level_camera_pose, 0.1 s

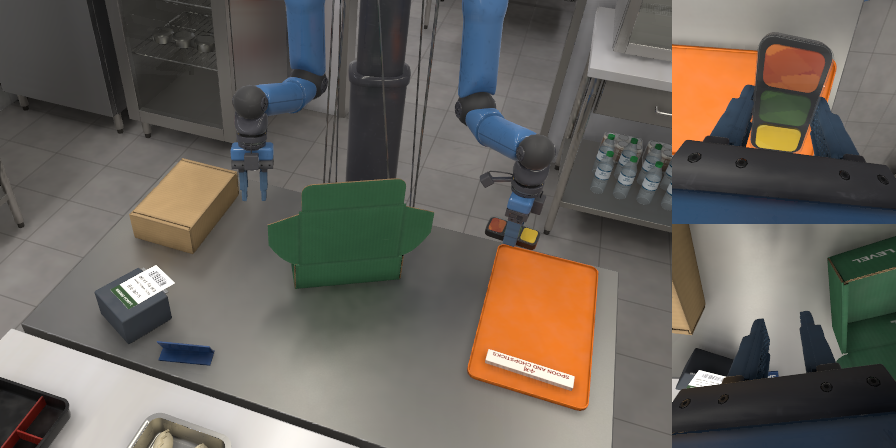R -165 960 1202, 2 96 -26, 100 0 5, 34. L 443 985 1118, 0 100 0, 45 0 90, 58. Base. Camera 1111, 2 66 75, 100 -3 0
R459740551502596474600500505034 L611746529500600500545500590058 B500500500

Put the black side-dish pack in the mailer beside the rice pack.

L598746532500600500555500583055
